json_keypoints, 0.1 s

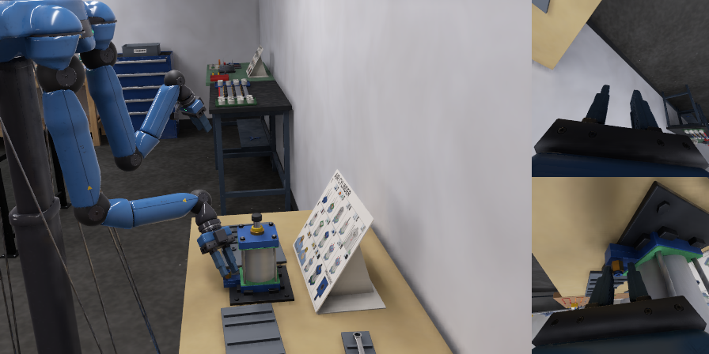R 462 -172 58, 35 -53 -77, 83 55 0, 25. L 382 468 334, 39 34 -86, -64 77 0, 37. Base. Camera 504 -1656 843, 5 95 -32, 100 -6 -3
{"right": {"points": [419.6, -108.9, 150.1, 443.3, -185.0, 57.6, 481.0, -159.9, 57.7]}, "left": {"points": [335.3, 428.1, 436.7, 364.2, 490.0, 334.1, 400.7, 446.5, 333.9]}, "base": [0.0, 0.0, 0.000]}

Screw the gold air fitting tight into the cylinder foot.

{"right": {"points": [404.8, -122.3, 148.2, 446.9, -190.1, 55.8, 477.1, -156.3, 55.8]}, "left": {"points": [335.0, 427.6, 436.9, 364.0, 489.6, 334.3, 400.5, 446.2, 334.1]}, "base": [0.1, -0.2, 0.000]}
